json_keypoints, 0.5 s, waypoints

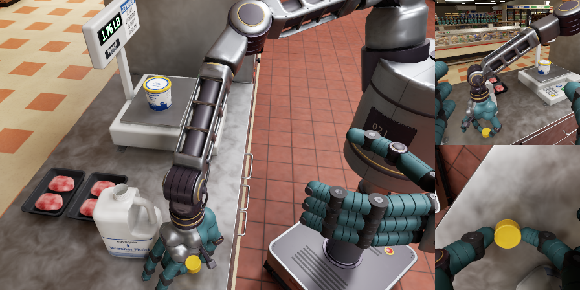R 835 -111 46, 0 0 -100, 100 -7 0, 41, tips 0 -36 231, 37 125 232, 0 33 234, -37 133 229. L 621 110 501, 32 -94 -7, -95 -32 -3, 195, tips 0 113 232, 37 -110 235, 0 -110 235, -37 -110 235. Camera 1040 294 921, -44 -60 -67, -81 59 0
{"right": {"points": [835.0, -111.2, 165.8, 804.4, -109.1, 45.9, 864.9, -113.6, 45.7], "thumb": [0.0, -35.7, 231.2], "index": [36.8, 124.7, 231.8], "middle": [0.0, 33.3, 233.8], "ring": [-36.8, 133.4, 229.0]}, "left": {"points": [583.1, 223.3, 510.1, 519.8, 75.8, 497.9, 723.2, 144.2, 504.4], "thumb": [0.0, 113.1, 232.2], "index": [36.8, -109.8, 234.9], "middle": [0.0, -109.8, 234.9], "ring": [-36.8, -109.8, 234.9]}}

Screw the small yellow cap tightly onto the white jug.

{"right": {"points": [862.8, -111.0, 275.4, 839.9, -107.0, 155.5, 884.8, -115.2, 155.3], "thumb": [0.0, -22.2, 227.1], "index": [36.9, 124.8, 231.7], "middle": [0.0, 11.7, 226.5], "ring": [-36.9, 133.0, 229.2]}, "left": {"points": [607.8, 151.8, 425.0, 577.6, 5.6, 407.8, 740.9, 83.3, 412.8], "thumb": [0.0, 98.3, 232.4], "index": [36.9, -89.0, 234.9], "middle": [0.0, -89.0, 234.9], "ring": [-36.9, -89.0, 234.9]}}
